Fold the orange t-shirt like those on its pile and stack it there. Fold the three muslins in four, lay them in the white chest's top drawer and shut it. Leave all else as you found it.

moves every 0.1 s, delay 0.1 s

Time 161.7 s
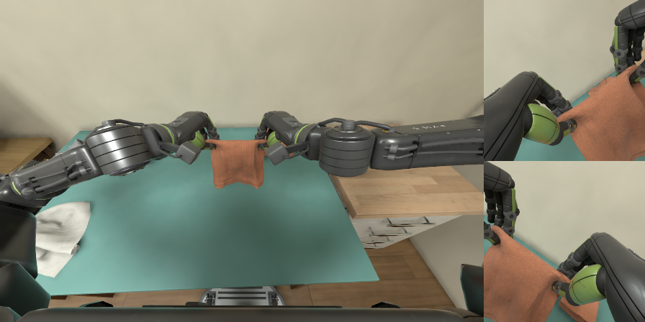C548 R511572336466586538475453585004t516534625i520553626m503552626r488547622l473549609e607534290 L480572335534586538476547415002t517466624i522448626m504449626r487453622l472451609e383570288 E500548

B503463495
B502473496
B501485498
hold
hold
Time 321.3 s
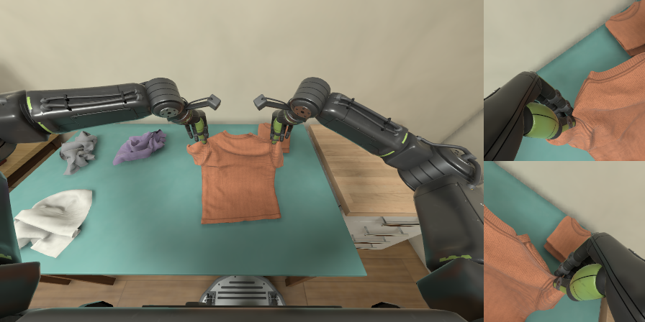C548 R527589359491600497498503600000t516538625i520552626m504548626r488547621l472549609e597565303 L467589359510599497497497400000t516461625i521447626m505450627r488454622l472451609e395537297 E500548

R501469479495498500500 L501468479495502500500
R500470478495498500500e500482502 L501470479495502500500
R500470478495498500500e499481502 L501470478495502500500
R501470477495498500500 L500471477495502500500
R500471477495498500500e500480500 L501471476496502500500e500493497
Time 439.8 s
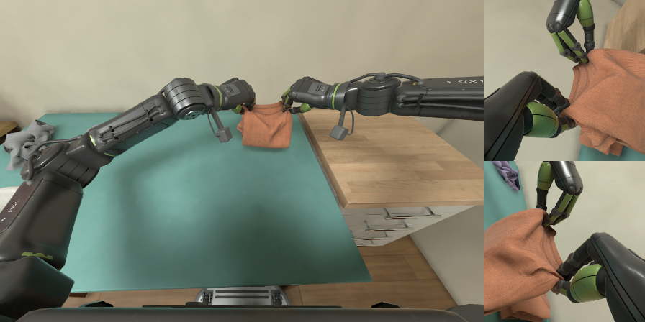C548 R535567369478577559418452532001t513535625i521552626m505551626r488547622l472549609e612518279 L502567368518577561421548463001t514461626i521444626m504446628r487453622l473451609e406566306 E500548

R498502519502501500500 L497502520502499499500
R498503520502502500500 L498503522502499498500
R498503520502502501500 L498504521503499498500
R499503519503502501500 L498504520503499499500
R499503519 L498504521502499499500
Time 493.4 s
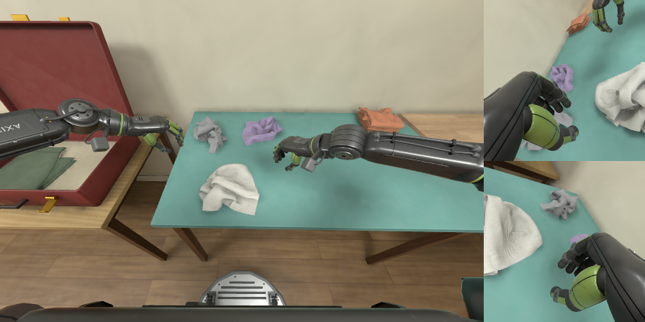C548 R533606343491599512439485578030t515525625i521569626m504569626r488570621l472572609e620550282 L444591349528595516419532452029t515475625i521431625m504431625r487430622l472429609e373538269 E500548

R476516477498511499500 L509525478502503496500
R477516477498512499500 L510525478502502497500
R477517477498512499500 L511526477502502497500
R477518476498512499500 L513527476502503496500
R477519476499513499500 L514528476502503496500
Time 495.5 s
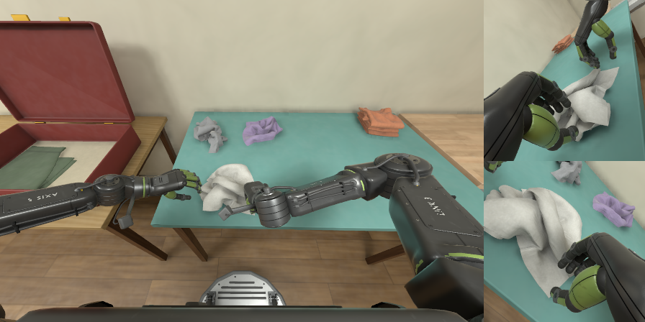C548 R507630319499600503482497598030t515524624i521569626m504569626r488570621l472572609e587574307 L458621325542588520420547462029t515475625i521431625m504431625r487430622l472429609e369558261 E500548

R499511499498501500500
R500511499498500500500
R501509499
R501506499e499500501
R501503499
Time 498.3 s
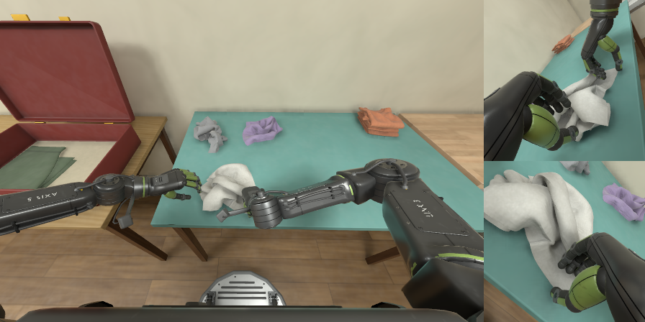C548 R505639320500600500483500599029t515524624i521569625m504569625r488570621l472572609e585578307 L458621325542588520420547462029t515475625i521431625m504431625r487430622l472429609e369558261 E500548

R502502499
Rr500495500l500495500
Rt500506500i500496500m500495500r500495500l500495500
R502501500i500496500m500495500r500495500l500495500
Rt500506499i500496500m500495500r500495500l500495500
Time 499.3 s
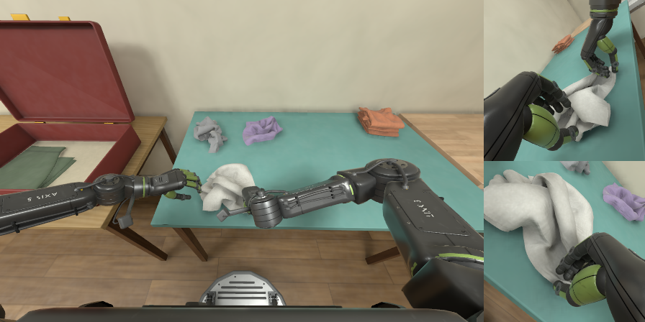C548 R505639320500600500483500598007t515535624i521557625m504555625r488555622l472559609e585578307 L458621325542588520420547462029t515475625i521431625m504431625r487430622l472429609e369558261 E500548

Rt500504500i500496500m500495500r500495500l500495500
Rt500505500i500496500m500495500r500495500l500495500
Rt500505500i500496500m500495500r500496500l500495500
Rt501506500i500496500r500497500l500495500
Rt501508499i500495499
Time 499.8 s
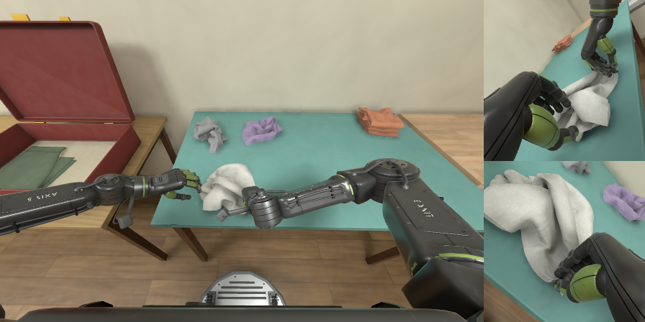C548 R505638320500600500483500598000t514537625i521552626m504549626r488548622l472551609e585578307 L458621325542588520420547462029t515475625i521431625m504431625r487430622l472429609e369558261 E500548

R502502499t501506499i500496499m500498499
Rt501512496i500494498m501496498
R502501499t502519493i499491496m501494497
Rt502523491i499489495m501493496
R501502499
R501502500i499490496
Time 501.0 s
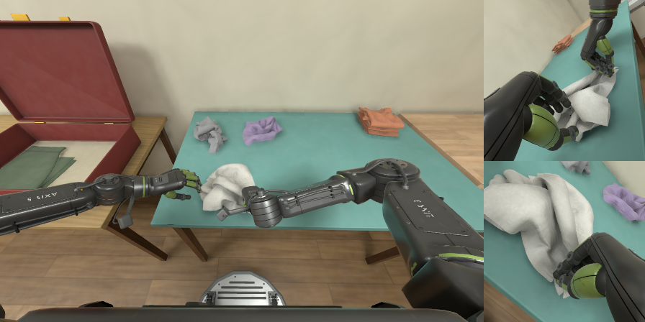C548 R505639320500600500483500598000t514545623i522549625m504546624r488547622l472549609e585578307 L458621325542588520420547462029t515475625i521431625m504431625r487430622l472429609e369558261 E500548

R501501500
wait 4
R502502499
hold
hold
R502499501
R502495502
R502490503t503514494
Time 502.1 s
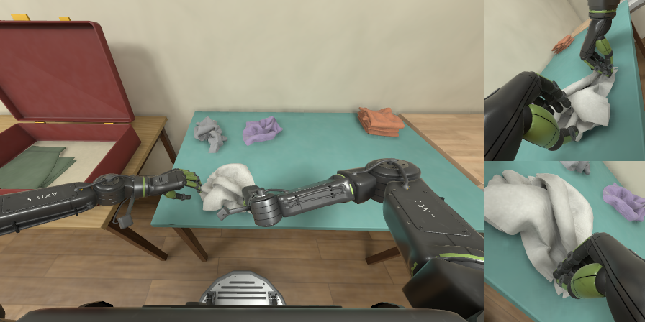C548 R505638321500600500483500598000t514546623i522550625m504546624r488547622l472549609e585578307 L458621325542588520420547462029t515475625i521431625m504431625r487430622l472429609e369558261 E500548

R502486502
R502485502
R502485502
R501488502
R501492501
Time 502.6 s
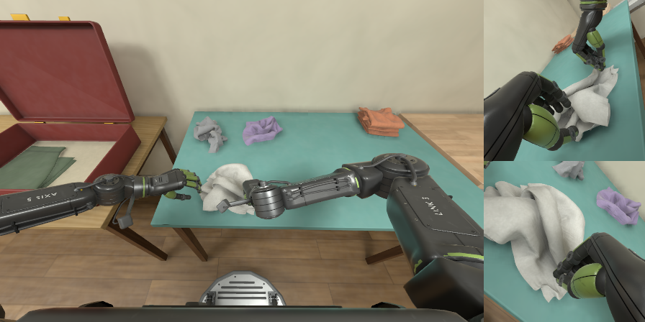C548 R506631322500600500483500599000t514546623i523551626m503546625r488547622l472549609e586574307 L458621325542588520420547462029t515475625i521431625m504431625r487430622l472429609e369558261 E500548

Rt501504499i498496498m501502500r500504500l500504500
R501498500
Rt501503499
Rt501500499i499497499m500502500
Ri500497499m499502500
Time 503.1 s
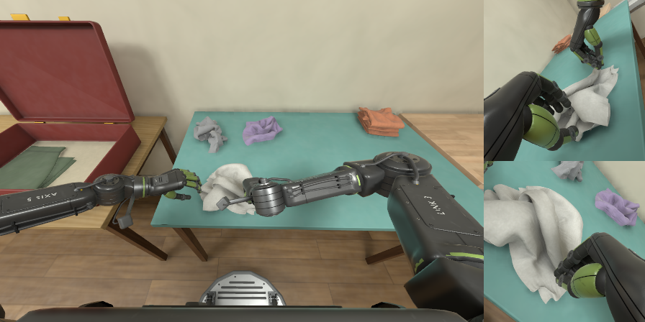C548 R506630323500600500483500598000t514545623i521553626m504548625r488551622l473552609e586573308 L458621325542588520420547462029t515475625i521431625m504431625r487430622l472429609e369558261 E500548

Rt500500499
R500499499500498500500t500498500i500499500m499504501r500502500l499502501
R500499499500495501500t500488501i501510501m499509501r499512501l497511501
R500499499501492501500t500477501i501520501m499519502r499523501l498519501e506492499
R499499499501489500500t500475501i500520501m500519501r500519500l500520500
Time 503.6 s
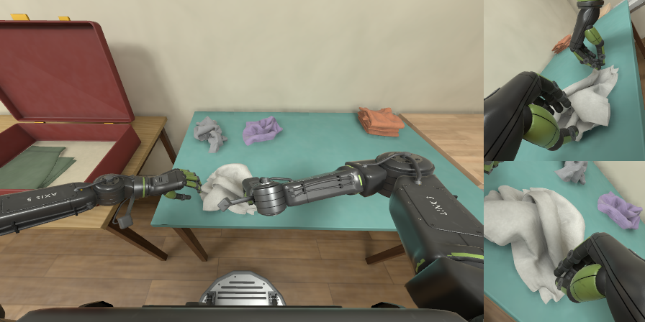C548 R506630323500600500479500598000t514541623i522554626m503552625r487554622l471555610e587573307 L458621325542588520420547462029t515475625i521431625m504431625r487430622l472429609e369558261 E500548

R498500499500486500500i499515499m501513499r501510499l502512500
R498500498500486500500t500492500i499508499m501511499r501507499l501509499
R499500498500486500500l501505499
R498500498500486501500t501500500i499501499m501505500r500504500
R498500498500486501500
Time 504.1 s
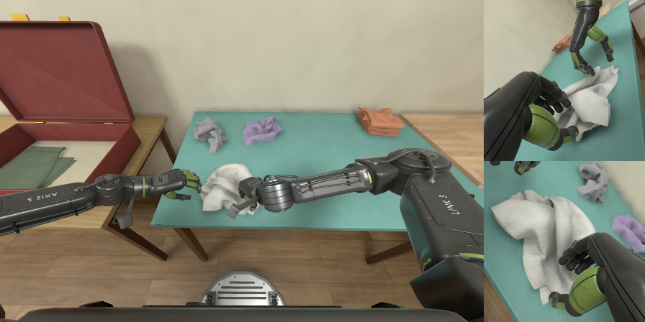C548 R504631322500600500453500589044t514517624i522576626m504576625r488576622l472578609e591569306 L458621325542588520420547462029t515475625i521431625m504431625r487430622l472429609e369558261 E500548

R498501498500485500500
R497502497500484500500
R496505496500484501500
R497507496500487501500
R499507497500491500500e500496501
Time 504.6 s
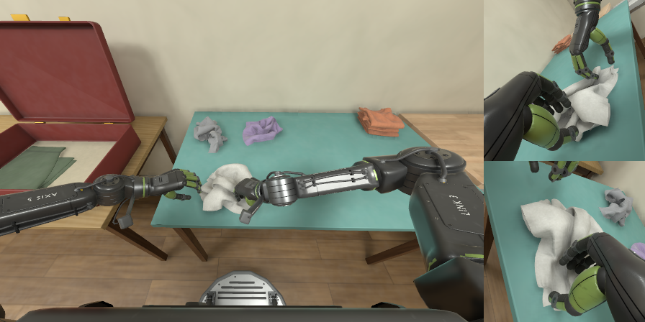C548 R502633321500600500430500571043t515517624i521575625m504576625r488576622l472578609e595567305 L458621325542588520420547462029t515475625i521431625m504431625r487430622l472429609e369558261 E500548

R500507498
R500508499500499500500
R501508499
R501506499
R501503499
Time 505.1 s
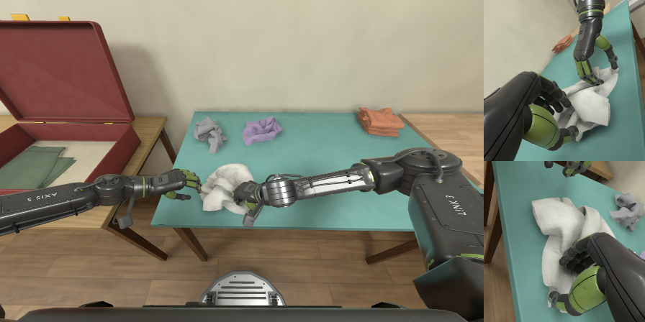C548 R502637321500600500426500567043t515517624i521575625m504576625r488576622l472578609e594568305 L458621325542588520420547462029t515475625i521431625m504431625r487430622l472429609e369558261 E500548

hold
hold
R501500499
hold
R501501499
hold
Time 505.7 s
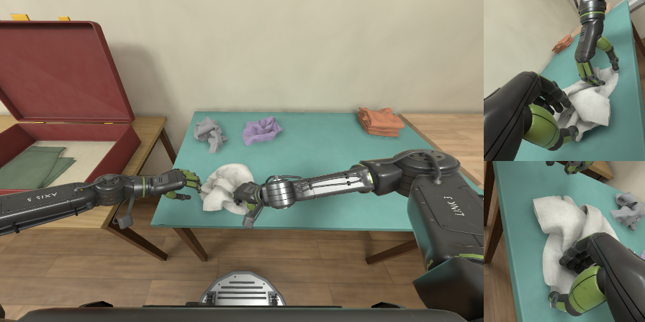C548 R502638321500600500426500567043t515517624i521575625m504576625r488576622l472578609e594569305 L458621325542588520420547462029t515475625i521431625m504431625r487430622l472429609e369558261 E500548

R501500499500499500500
hold
hold
hold
hold
R501499500
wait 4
R501501499
R501502499
R502503499
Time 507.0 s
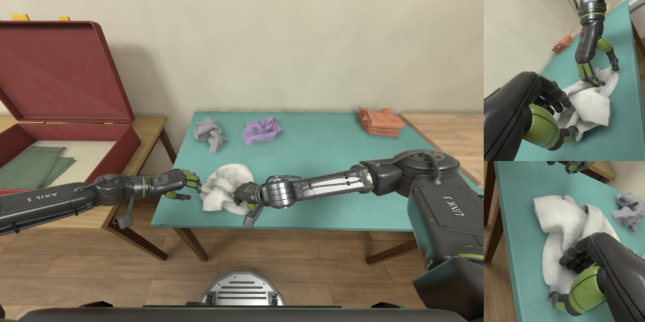C548 R502639321500600500425500567043t515517624i521575625m504576625r488576622l472579609e594569305 L458621325542588520420547462029t515475625i521431625m504431625r487430622l472429609e369558261 E500548

hold
Rt500501500
Ri501501501m499500501
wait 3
Rt500502500i500498500m500497500r500497500l500497500
Rt500505500i500494500m500495500r500495500l500495500
R501503499m500495500r500495500l500495500
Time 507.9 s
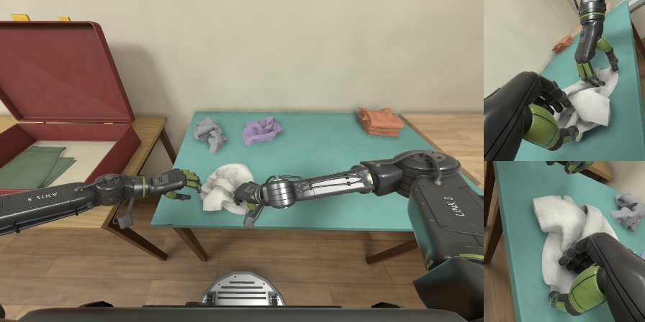C548 R502639321499600501425499566041t515518624i521574626m504574625r488575622l472577609e594569305 L458621325542588520420547462029t515475625i521431625m504431625r487430622l472429609e369558261 E500548

Ri500494500m500495500r500495500l500495500
Rt500504500i500494500m500495500r500495500l500495500
Ri500494500m500495500r500495500l500495500
Rt500504500i500494500m500494500r500495500l500495500
Rt500504500i500494500m500494500r500495500l500495500
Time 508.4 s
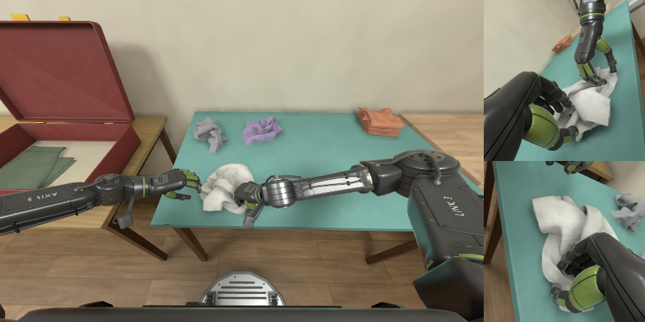C548 R502638322499600501425499567027t515524624i521566626m504566626r488567622l472569609e594569305 L458621325542588520420547462029t515475625i521431625m504431625r487430622l472429609e369558261 E500548

Rt500504500i500494500m500494500r500495500l500495500
Rt500504500i500494500m500494500r500495500l500495500
R502502498t500504500i500494500m500494500r500494500l500495500
R502502498500500500500t500505500i500494500m500494500r500494500l500495500
R501503498t500505500i500494500m500494500r500494500l500495500
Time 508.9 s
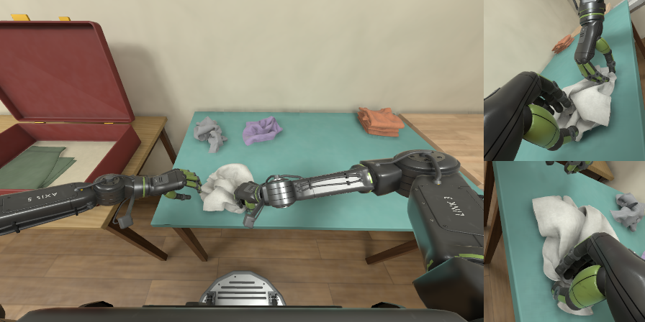C548 R502638321500600500425499567013t515529624i521557626m504557626r488559622l472562609e594569305 L458621325542588520420547462029t515475625i521431625m504431625r487430622l472429609e369558261 E500548

Rt500505500i500494500m500494500r500494500l500495500
Rt500505500i500494499m500494499r500494500l500495500
Rt500505500i500494499m500494500r500494500l500495500
R502502498t500506500r500494499l500495500
Rt501506499i499496499m501498499l500494500
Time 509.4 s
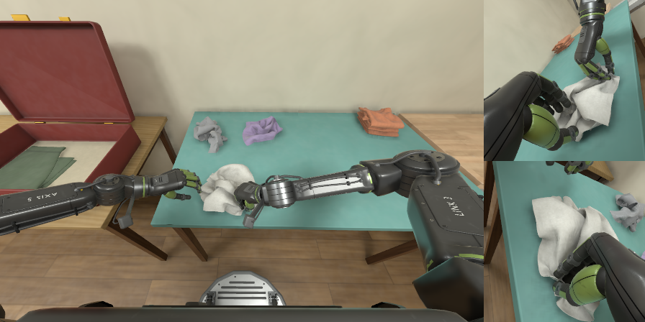C548 R502638321499600501425499567002t515533625i522550626m503550626r488550622l472554609e594569305 L458621325542588520420547462029t515475625i521431625m504431625r487430622l472429609e369558261 E500548

Rt502515496i499492497m501495498
Rt502521493i498489496m501493497r500499500
Rt502522492i498488495
R501503499m501492496
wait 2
R501503499
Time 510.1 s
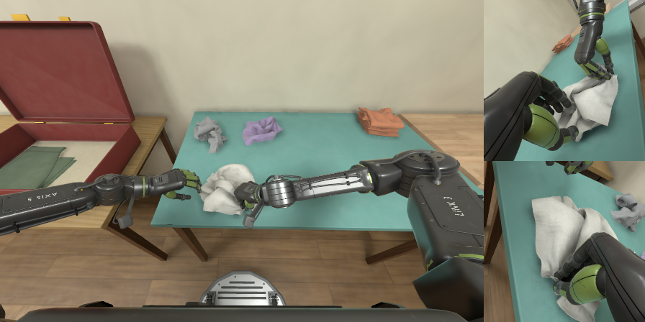C548 R501638322500600501425499567000t514534625i520548625m505549626r488547621l472549609e594569305 L458621325542588520420547462029t515475625i521431625m504431625r487430622l472429609e369558261 E500548

hold
R500502499
hold
R500502500
hold
R501503499
hold
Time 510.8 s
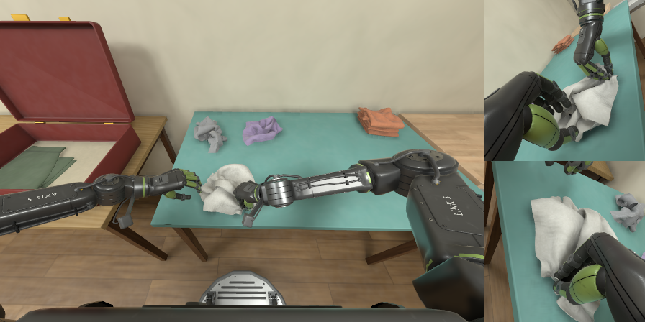C548 R501638322500600501425499567000t514534625i520548625m505549626r488547621l472549609e594569305 L458621325542588520420547462029t515475625i521431625m504431625r487430622l472429609e369558261 E500548

R501502499
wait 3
R501503498
hold
hold
R503498499
R505493499499501500500
R506487501499502500500
R508483501500502500500
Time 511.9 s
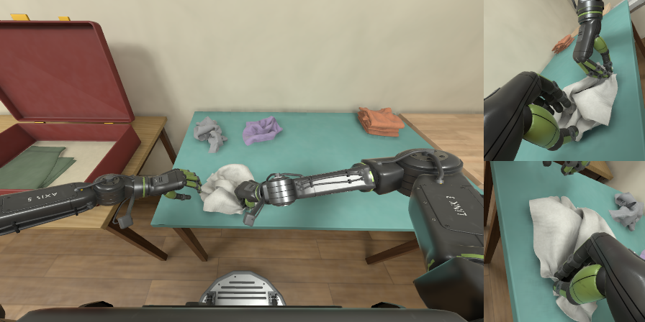C548 R502637322500600500426500567000t514534625i520548625m505549626r488547621l472549609e595568304 L458621325542588520420547462029t515475625i521431625m504431625r487430622l472429609e369558261 E500548

R509481502500502500500
R508481502500503500500
R509482503500503500500
R509482503501502501500
R510482504501502501500
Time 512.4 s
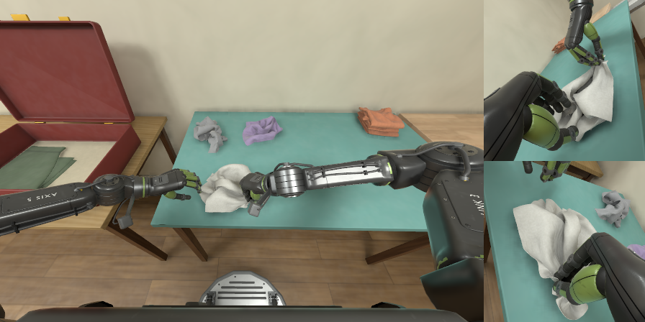C548 R507627324500600500430500571000t514534625i520548625m505549626r488547621l472549609e599562303 L458621325542588520420547462029t515475625i521431625m504431625r487430622l472429609e369558261 E500548

R510483504501503501500e509487495
R510483504502503501500
R510483505502503502500
R511483506502503502500
R511484505502503502500
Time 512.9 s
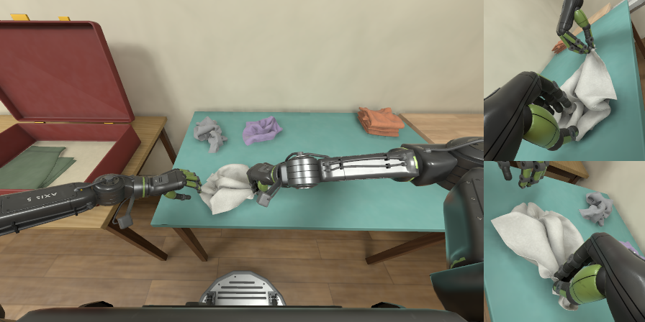C548 R512618327497600503433496575000t514534625i520548625m505549626r488547621l472549609e604556299 L458621325542588520420547462029t515475625i521431625m504431625r487430622l472429609e369558261 E500548

R509487504502502502500
R506492503502502502500
R504496501
hold
hold
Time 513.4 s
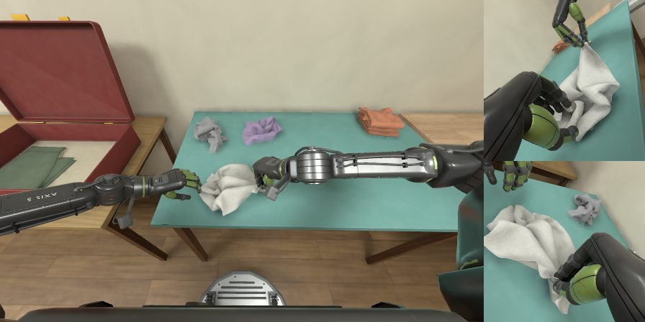C548 R515613329494600506436492577000t514534625i520548625m505549626r488547621l472549609e609554296 L458621325542588520420547462029t515475625i521431625m504431625r487430622l472429609e369558261 E500548

R500499499
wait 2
R499491502502500502500 L500497500501500499500t500511500i500489500m500489500r500489500l501491500
R498482505505500503500 L498495501
R497474507507501505500 L497493502501499498500r500491500l501492500
R496468510509501507500e503491496 L496492503501498498500l500496500
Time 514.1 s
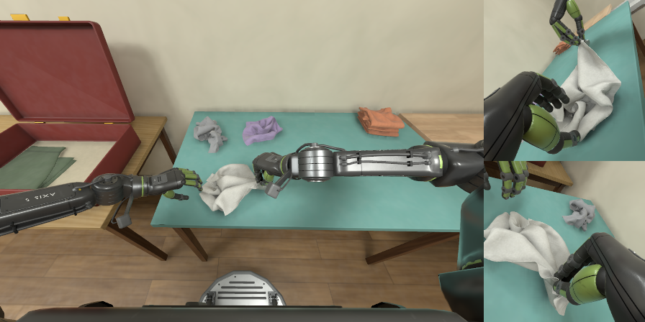C548 R514608331491599511437486576000t514534625i520548625m505549626r488547621l472549609e609553295 L457620326543588521421548462047t515484625i521422625m504422625r487421622l473421609e369558260 E500548

R496465511509501507500 L496492503501498498500
R497466511509501507500 L496491504501498497500
R497466511509501507500 L496491504501498497500
R498466511509502507500 L496490505502498498500
R499466512509502507500 L497490506502498498500
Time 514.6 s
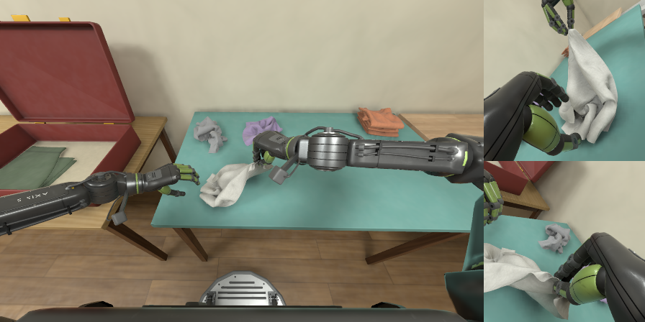C548 R511590338479594528442465573000t514534625i520548625m505549627r488547621l472549609e611550293 L455616328547585524425553460051t515486625i521420625m504420625r487420622l473418609e368559257 E500548

R500466512509501507500 L497490506502498497500
R500466512509501507500e503494496 L497489506502498497500
R500466512508502506500e502493498 L497490507501498497500
R500466512508502506500e500493499 L497489508501498497500
R500466512509502506500 L498489508502498497500
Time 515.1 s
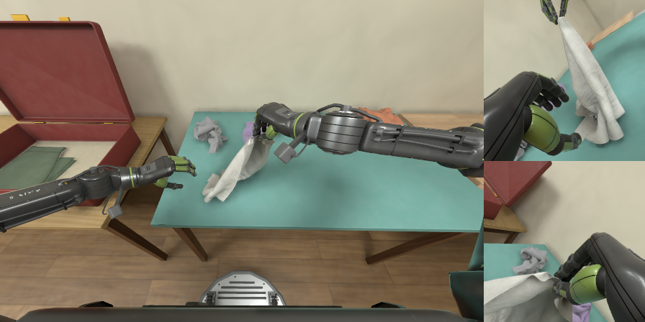C548 R510571345469585543449447568000t514534625i520548625m505549627r488547621l472549609e613547291 L453610333550582528429558459051t515486625i521420625m504420625r487420622l473418609e368558256 E500548

R501466512508502506500 L499489508503497497500
R501466512508502506500 L499490507502497497500
R501466511508502505500 L499490508502498497500
R500466511507502505500 L500490508502498497500
R501465511507503505500e496492503 L501490507502498496500
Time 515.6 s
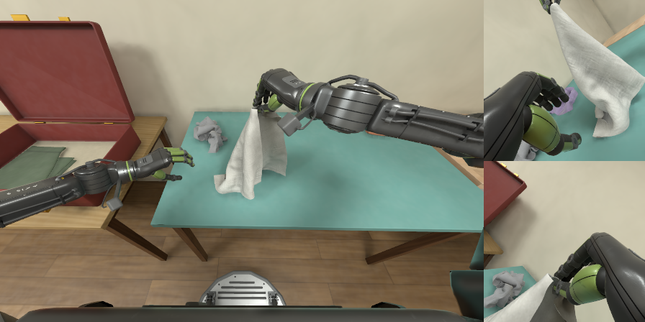C548 R510554352463575555457434561000t514534625i520548625m505550627r488547621l472549609e612545291 L452605337553578534434563459051t515486625i521420625m504420625r487420622l473418609e368559256 E500548

R501466511507503505500e495490503 L501489508503498496500
R501465510507504504500 L501490508503498496500
R501466509506504504500 L500491508503498497500
R501474507504503503500 L500493506502499497500
R501481505503502502500 L501494504502499498500
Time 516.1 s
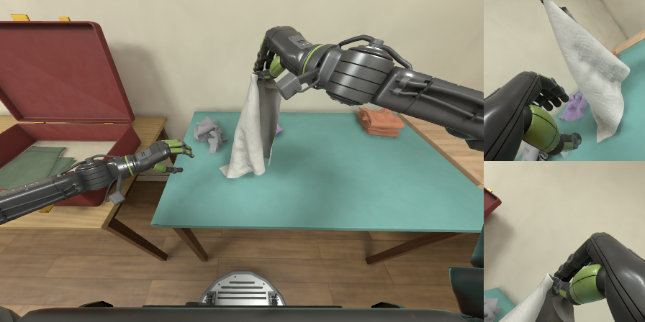C548 R510533359460563566467423555000t514534625i520548625m505550627r488547621l472549609e609540293 L452600343557572539441570460051t515486625i521420625m504420625r487420622l473418609e368560257 E500548

R501490502502501501500
hold
L501498499
hold
hold
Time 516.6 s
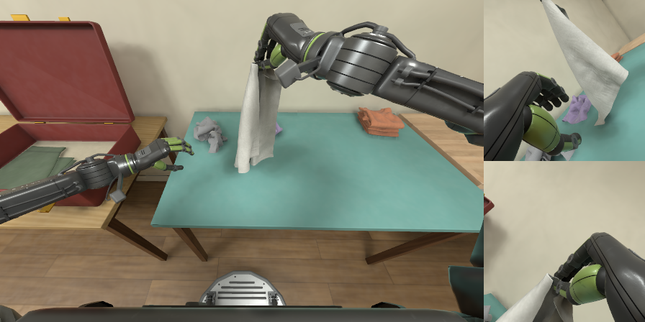C548 R510530361461562568469421553000t514534625i520548625m505550627r488547621l472549609e608539294 L452599344558570541442571460051t515486625i521420625m504420625r487420622l473418609e368561257 E500548

hold
hold
hold
hold
hold
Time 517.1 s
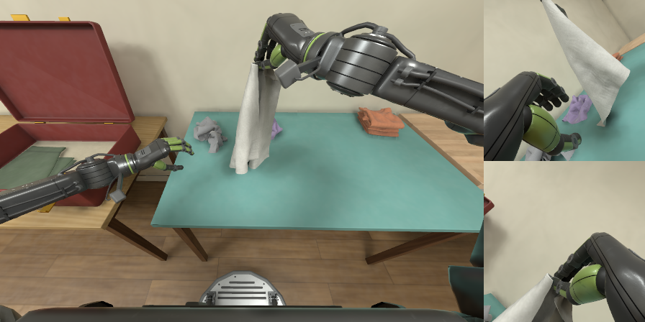C548 R510530361461562568469421553000t514534625i520548625m505550627r488547621l472549609e608539294 L452599344558571541442571460051t515486625i521420625m504420625r487420622l473418609e368561257 E500548

hold
hold
hold
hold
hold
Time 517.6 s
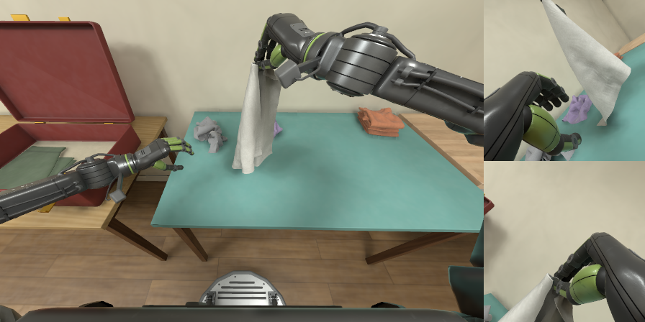C548 R510530361461562568469421553000t514534625i520548625m505550627r488547621l472549609e608539294 L452599344558571541442571460051t515486625i521420625m504420625r487420622l473418609e368561257 E500548

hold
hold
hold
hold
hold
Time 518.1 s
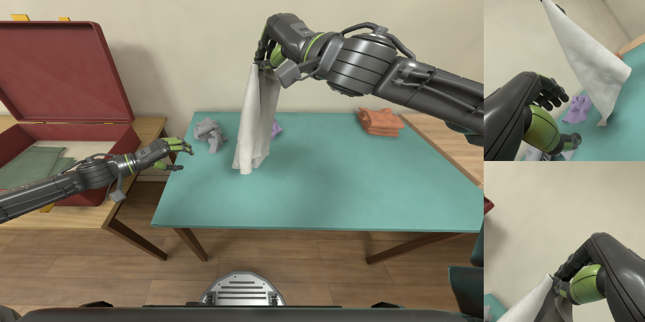C548 R510530361461562568469421553000t514534625i520548625m505550627r488547621l472549609e608539294 L452599344558571541442571460051t515486625i521420625m504420625r487420622l473418609e368561257 E500548

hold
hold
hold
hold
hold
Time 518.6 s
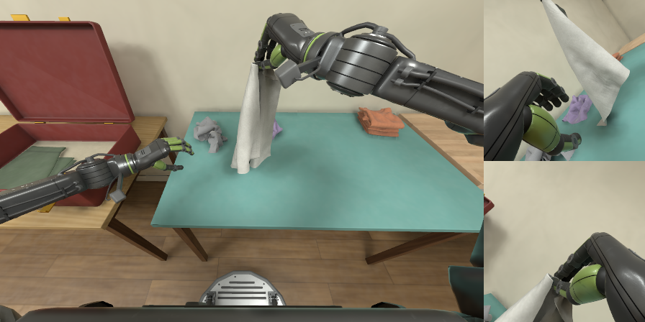C548 R510530361461562568469421553000t514534625i520548625m505550627r488547621l472549609e608539294 L452599344558571541442571460051t515486625i521420625m504420625r487420622l473418609e368561257 E500548

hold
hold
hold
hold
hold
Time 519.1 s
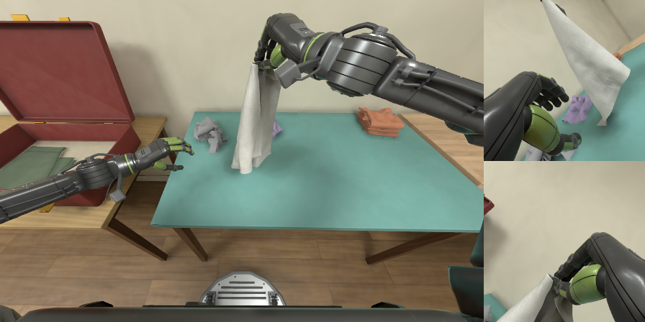C548 R510530361461562568469421553000t514534625i520548625m505550627r488547621l472549609e608539294 L452599344558571541442571460051t515486625i521420625m504420625r487420622l473418609e368561257 E500548

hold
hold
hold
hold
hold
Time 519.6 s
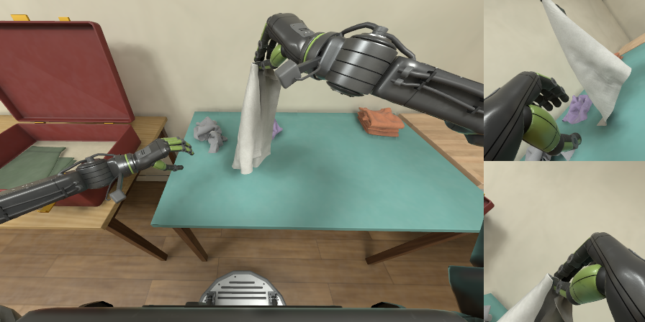C548 R510530361461562568469421553000t514534625i520548625m505550627r488547621l472549609e608539294 L452599344558571541442571460051t515486625i521420625m504420625r487420622l473418609e368561257 E500548

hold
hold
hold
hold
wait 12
Le500496502
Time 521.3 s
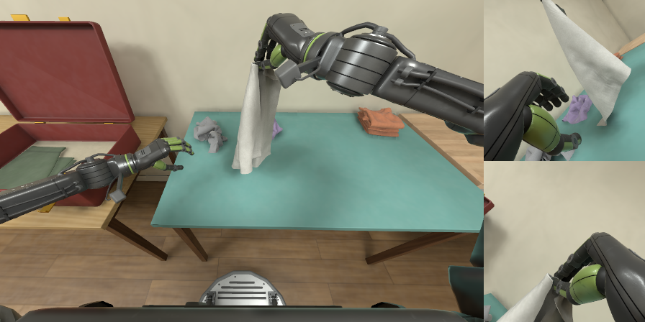C548 R510530361461562568469421553000t514534625i520548625m505550627r488547621l472549609e608539294 L452599344558571541442571460051t515486625i521420625m504420625r487420622l473418609e368561257 E500548

L501499499500500499500
R501497499500501500500 L502498498500498497500
R500494498500503500500 L502499497499496496500
R499491498501504500500 L503498496498495494500
R499490498501505500500 L504498496498494491500
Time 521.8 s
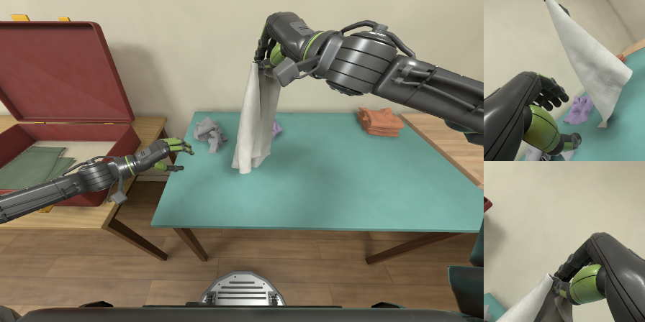C548 R510529361462562569470421554000t514534625i520548625m505550627r488547621l472549609e607538295 L452599343560569542446573458051t515486625i521420625m504420625r487420622l473418609e368561256 E500548

R500490498500506500500 L505499496499493491500
R500490498500506500500 L505498495499493492500
R500491498500506500500 L505498495499493492500
R500491498500506500500 L505498495500493492500
R500491498500506500500 L506498495500493492500
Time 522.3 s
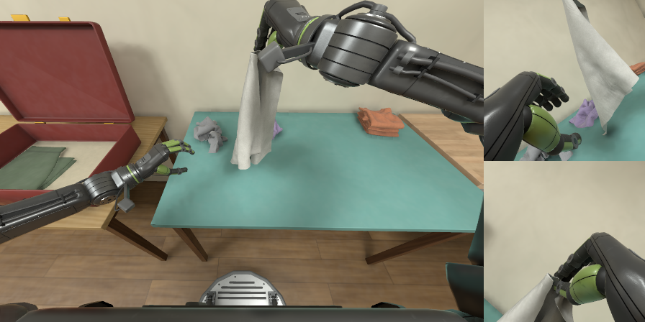C548 R509524361470561573476421557000t514534625i520548625m505550627r488547621l472549609e604534297 L455598342565560547464579450051t515486625i521420625m504420625r487420622l473418609e368566253 E500548

R499492498500506500500 L506498496499493493500
R499493499500506500500e491490503 L506498495499493493500
R500493499500506500500e491489502 L506498495500494493500
R500493498500506500500 L506497495500494494500
R500493498500507500500 L507497495500493494500
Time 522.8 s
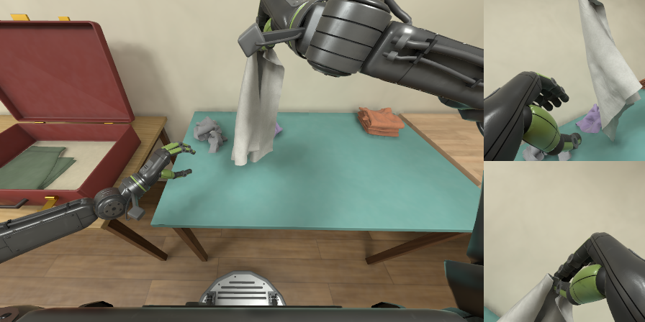C548 R509521361477562575482421559000t514534625i520548625m505550627r488547621l472549609e599529299 L457597340566552554481581445051t515486625i521420625m504420625r487420622l473418609e369571251 E500548

R500494498500507500500 L507498495500493493500
R499495498501506500500 L506498495499494494500
R499495498501506500500 L506498495498494494500
R500495497500507500500 L507498495499494493500
R500495497500507500500 L507498495499494493500e504509505
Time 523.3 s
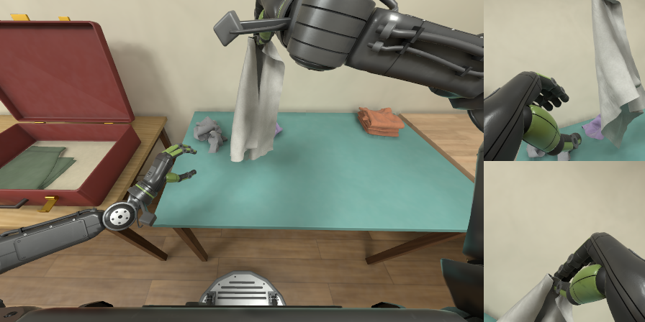C548 R508518360487561578490421560000t514534625i520548625m505550627r488547621l472549609e593525301 L460596338565544562500582442051t515486625i521420625m504420625r487420622l473418609e370575252 E500548

R500496498500507500500 L507498494499494493500
R499496498500507500500 L507498494499494493500
R499496497500507500500 L507498495498494492500
R499496497500507500500 L508498495498494492500
R499496497500507500500 L508498494499494492500
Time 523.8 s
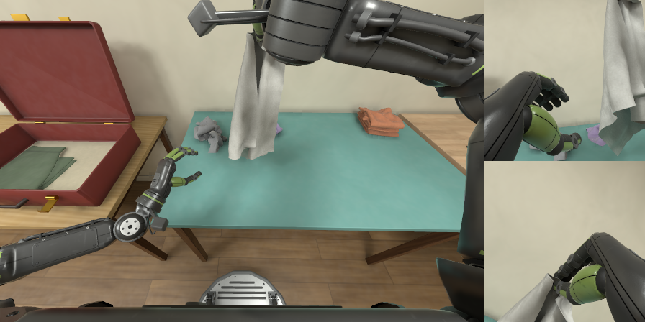C548 R508516360498561579498421561000t513534625i520548625m505550627r488547621l472549609e586521303 L463595336563537569518579441051t515486625i521420625m504420625r487420622l473418609e372581254 E500548

R500496497500507500500 L508498494500493492500
R500497497500508500500 L509498494500492492500
R499497497500508500500 L510498494500492492500
R499497498500508500500e485491500 L510498494499492492500
R499498498500509500500 L510497494499492491500
